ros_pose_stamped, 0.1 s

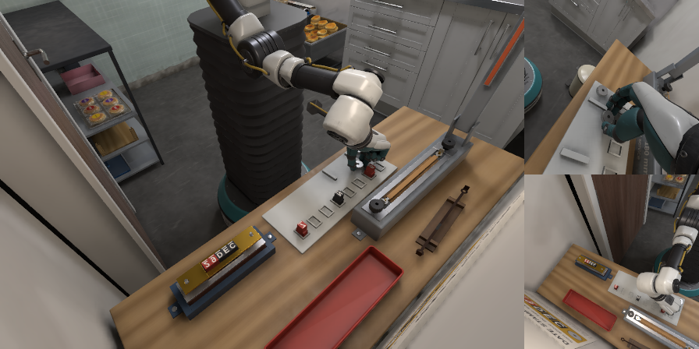R 572 -111 21, 0 0 -100, 0 100 0, 23, tips 16 29 124, 24 72 125, 6 63 125, -10 40 64, -21 39 57. Base. Camera 848 -593 551, -57 38 -73, 62 78 -8
pose: {position: {x: 0.5718, y: -0.1107, z: 0.0207}, orientation: {x: 0.002, y: -1.000, z: -0.002, w: 0.001}}
gripper: {position: 0.0230}
thumb: {thumb_x: 0.0155, thumb_y: 0.0294, thumb_z: 0.1237}
index: {index_x: 0.0237, index_y: 0.0716, index_z: 0.1251}
middle: {middle_x: 0.0062, middle_y: 0.0633, middle_z: 0.1251}
ring: {ring_x: -0.0097, ring_y: 0.0401, ring_z: 0.0635}
little: {little_x: -0.0210, little_y: 0.0392, little_z: 0.0572}
base: {forward: 0.0000, left: 0.0000, turn_left: 0.000}

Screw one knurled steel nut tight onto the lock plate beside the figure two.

pose: {position: {x: 0.5717, y: -0.1102, z: 0.0369}, orientation: {x: 0.002, y: -1.000, z: -0.002, w: 0.001}}
gripper: {position: 0.0049}
thumb: {thumb_x: 0.0165, thumb_y: 0.0429, thumb_z: 0.1202}
index: {index_x: 0.0229, index_y: 0.0649, index_z: 0.1244}
middle: {middle_x: 0.0060, middle_y: 0.0567, middle_z: 0.1225}
ring: {ring_x: -0.0097, ring_y: 0.0401, ring_z: 0.0605}
little: {little_x: -0.0200, little_y: 0.0392, little_z: 0.0552}
base: {forward: 0.0000, left: 0.0001, turn_left: 0.000}
